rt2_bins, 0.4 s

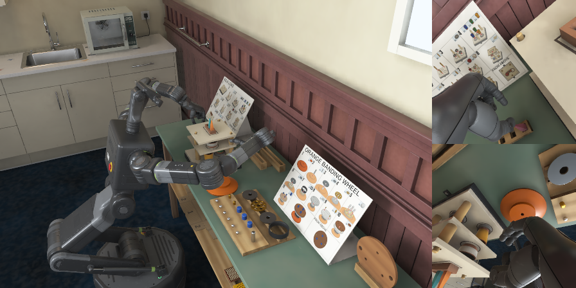R 514 -204 202, -43 90 -9, -7 -13 -99, 52, tips 15 13 124, 24 80 125, 6 81 125, -10 41 66, -22 39 59. L 483 188 158, 1 0 -100, -100 1 -1, 13, tips 15 -27 124, 15 -66 125, 6 -43 74, -10 -40 66, -21 -40 59. Base. Camera -83 -1590 1120, 30 81 -51, 93 -37 -4

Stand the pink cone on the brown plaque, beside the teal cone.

0 128 128 128 128 128 128 116 128 128 128 128 128 128 128 128 128 128 128 128 128 128 128 127 150 86 128 128 130 222 128 128 128 128 128 128 128 128 128 128 128 128 128 128 128 128 128 128
